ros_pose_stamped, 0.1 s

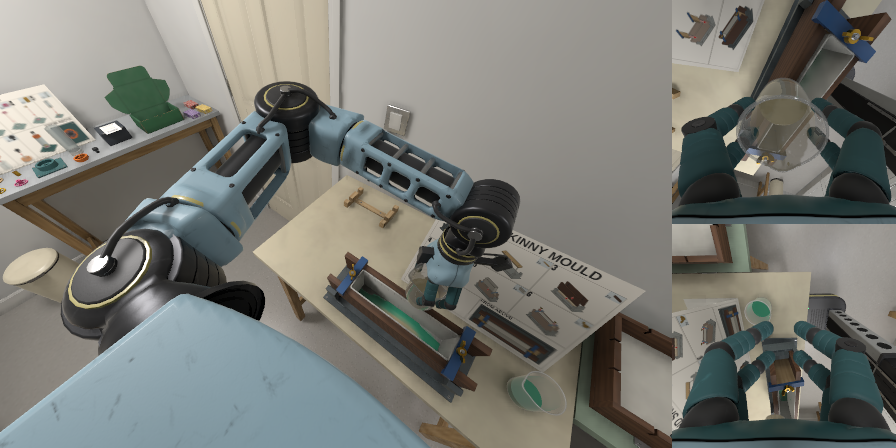R 347 -342 1176, 0 0 -100, -100 1 0, 20, tips 19 -18 131, 19 18 131, -19 18 131, -19 -18 131. L 381 19 1138, 1 0 -100, -87 -49 0, 55, tips 18 35 131, 19 -37 131, -19 -37 131, -19 35 131. Base. Head 39 51. Camera 112 45 1573, 49 40 -78, 63 -78 0
right_pose: {position: {x: 0.3471, y: -0.3415, z: 1.1763}, orientation: {x: 0.705, y: -0.710, z: 0.000, w: 0.000}}
right_gripper: {position: 0.0198}
right_thumb: {thumb_x: 0.0186, thumb_y: -0.0181, thumb_z: 0.1311}
right_index: {index_x: 0.0186, index_y: 0.0179, index_z: 0.1309}
right_middle: {middle_x: -0.0186, middle_y: 0.0182, middle_z: 0.1312}
right_ring: {ring_x: -0.0186, ring_y: -0.0181, ring_z: 0.1312}
left_pose: {position: {x: 0.3809, y: 0.0191, z: 1.1375}, orientation: {x: -0.863, y: 0.505, z: -0.002, w: 0.001}}
left_gripper: {position: 0.0554}
left_thumb: {thumb_x: 0.0182, thumb_y: 0.0347, thumb_z: 0.1308}
left_index: {index_x: 0.0186, index_y: -0.0369, index_z: 0.1308}
left_middle: {middle_x: -0.0186, middle_y: -0.0371, middle_z: 0.1308}
left_ring: {ring_x: -0.0186, ring_y: 0.0348, ring_z: 0.1312}
base: {forward: 0.0000, left: 0.0000, turn_left: 0.000}
head: {pan: 0.682, tilt: 0.889}

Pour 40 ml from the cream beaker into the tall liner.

right_pose: {position: {x: 0.3473, y: -0.3409, z: 1.1765}, orientation: {x: 0.705, y: -0.709, z: 0.000, w: 0.000}}
right_gripper: {position: 0.0199}
right_thumb: {thumb_x: 0.0186, thumb_y: -0.0176, thumb_z: 0.1313}
right_index: {index_x: 0.0186, index_y: 0.0179, index_z: 0.1308}
right_middle: {middle_x: -0.0186, middle_y: 0.0187, middle_z: 0.1313}
right_ring: {ring_x: -0.0186, ring_y: -0.0184, ring_z: 0.1312}
left_pose: {position: {x: 0.4279, y: 0.0618, z: 1.1380}, orientation: {x: -0.935, y: 0.356, z: -0.002, w: 0.001}}
left_gripper: {position: 0.0407}
left_thumb: {thumb_x: 0.0185, thumb_y: 0.0245, thumb_z: 0.1292}
left_index: {index_x: 0.0206, index_y: -0.0198, index_z: 0.1287}
left_middle: {middle_x: -0.0166, middle_y: -0.0211, middle_z: 0.1288}
left_ring: {ring_x: -0.0166, ring_y: 0.0178, ring_z: 0.1281}
